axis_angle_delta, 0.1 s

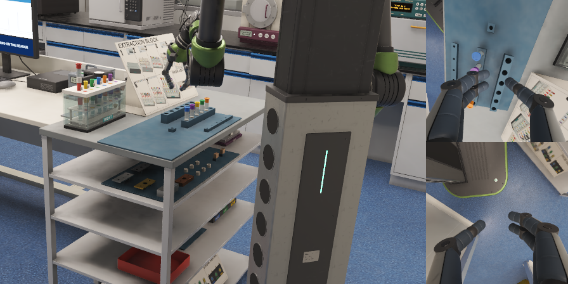R 151 -223 713, 0 0 -100, 100 0 0, 39, tips 0 -29 145, 12 28 147, -12 28 147. L 570 176 1008, -1 1 -100, 59 81 0, 27, tips 0 23 146, 12 -21 147, -12 -21 147. Base. Camera -1176 649 1435, 89 -32 -33, -31 -95 7

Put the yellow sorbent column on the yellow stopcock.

right gripper: 4.0; thumb: 0.0 0.0 0.0
left position: 0.5 -5.9 -2.8; rotation: -0.93 -0.36 -0.13 0.4; gripper: 2.7; thumb: 0.0 0.0 0.0; index: 0.0 0.0 0.0; middle: 0.0 0.0 0.0
base: 0.0 0.0 0.0
